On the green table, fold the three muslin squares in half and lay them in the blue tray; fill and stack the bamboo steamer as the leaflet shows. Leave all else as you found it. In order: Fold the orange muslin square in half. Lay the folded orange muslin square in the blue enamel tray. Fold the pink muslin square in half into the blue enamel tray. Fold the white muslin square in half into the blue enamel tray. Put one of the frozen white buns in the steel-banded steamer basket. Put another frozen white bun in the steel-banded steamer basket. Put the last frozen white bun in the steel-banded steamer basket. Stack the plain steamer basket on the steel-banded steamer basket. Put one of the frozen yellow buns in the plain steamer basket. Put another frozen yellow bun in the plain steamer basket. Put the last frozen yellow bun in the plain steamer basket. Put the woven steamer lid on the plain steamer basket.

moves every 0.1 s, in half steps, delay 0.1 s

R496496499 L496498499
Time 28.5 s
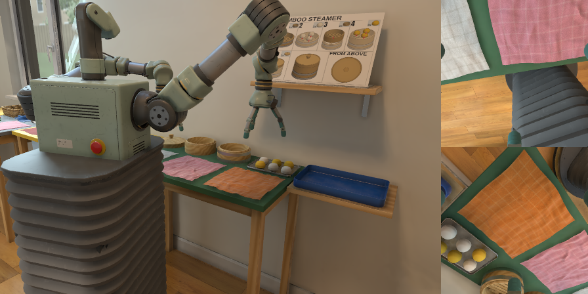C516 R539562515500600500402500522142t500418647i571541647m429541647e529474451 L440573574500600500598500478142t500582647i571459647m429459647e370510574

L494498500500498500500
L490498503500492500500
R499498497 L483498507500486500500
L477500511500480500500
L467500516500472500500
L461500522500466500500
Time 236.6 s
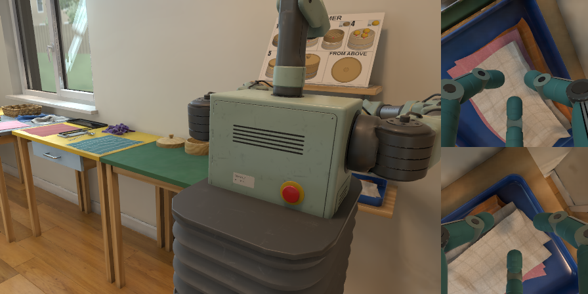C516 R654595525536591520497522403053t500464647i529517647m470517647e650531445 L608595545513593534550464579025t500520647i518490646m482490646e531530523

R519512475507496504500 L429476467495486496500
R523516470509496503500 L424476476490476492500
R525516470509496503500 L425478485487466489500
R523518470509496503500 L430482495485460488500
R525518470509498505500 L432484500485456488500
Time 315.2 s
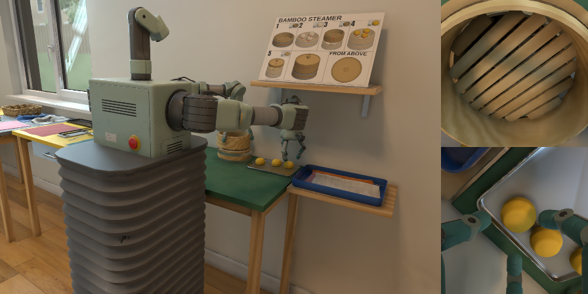C516 R584606583507599508402505518056t500464647i531518647m469518647e565545509 L521594616500600500454500589142t500590641i583453637m423456641e455534587

L498506495
hold
hold
hold
hold
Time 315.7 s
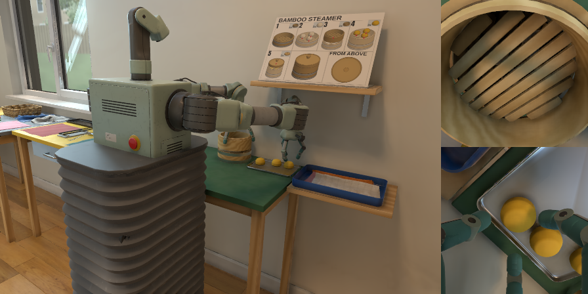C516 R584606583507599508402505518056t500464647i531518647m469518647e565545509 L522596615500600500454500589142t500590641i583453637m423456641e456535587

hold
hold
L492496497i485509508
L491496497
hold
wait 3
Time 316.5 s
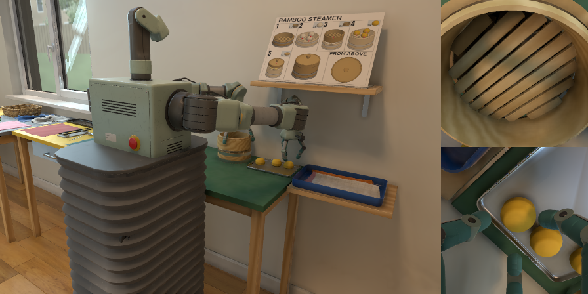C516 R584606583507599508402505518056t500464647i531518647m469518647e565545509 L521596615500600500454500589142t500590641i583453637m423456641e455535587

L497500497
L499504497
L499508497
L497510497
L496508499t500486506i486509508
L494508498
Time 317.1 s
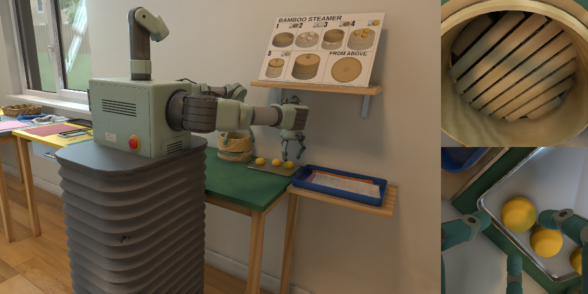C516 R584606583507599508402505518056t500464647i531518647m469518647e565545509 L522597615500600500454500589142t500590641i583453637m423456641e456536586

L494506498
hold
L495502496
L495502496
hold
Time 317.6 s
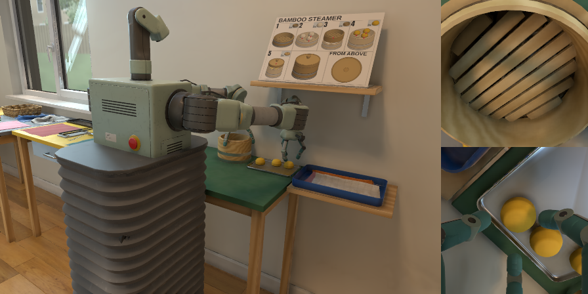C516 R584606583507599508402505518056t500464647i531518647m469518647e565545509 L522599616500600500454500589142t500590641i583453637m423456641e457537586

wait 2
Lt500493503i493505504m508505504
Lt500499500i500500501m500500501
Lt500502499i501499499m499499499
Lt500503498i502499499m498499498
Lt500504497i503498498m498499497
Lt500510492i508495495m491495494
Lt500515489i509495494m485492491
